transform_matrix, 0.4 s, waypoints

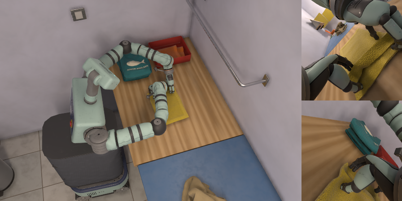R 485 147 823, 0 -4 -100, -13 99 -4, 46, tips 12 10 104, 18 69 105, 3 69 105. L 609 170 823, 0 -4 -100, -13 99 -4, 46, tips 12 -10 104, 18 -69 105, 4 -69 105. Base. Camera 249 -884 2265, 12 56 -82, 98 -22 0
right matrix: -0.991 -0.132 0.002 0.485 -0.132 0.990 -0.043 0.147 0.004 -0.043 -0.999 0.823; gripper: 0.046; thumb: 0.012 0.010 0.104; index: 0.018 0.069 0.105; middle: 0.003 0.069 0.105
left matrix: -0.992 -0.126 0.001 0.609 -0.126 0.991 -0.044 0.170 0.004 -0.044 -0.999 0.823; gripper: 0.046; thumb: 0.012 -0.010 0.104; index: 0.018 -0.069 0.105; middle: 0.004 -0.069 0.105
base: 0.000 0.000 0.000

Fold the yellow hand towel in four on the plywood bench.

right matrix: -0.991 -0.133 0.003 0.485 -0.133 0.990 -0.048 0.146 0.003 -0.048 -0.999 0.815; thumb: 0.013 0.010 0.104; middle: 0.003 0.068 0.105
left matrix: -0.992 -0.126 0.001 0.609 -0.126 0.991 -0.048 0.171 0.005 -0.048 -0.999 0.814; middle: 0.004 -0.068 0.105
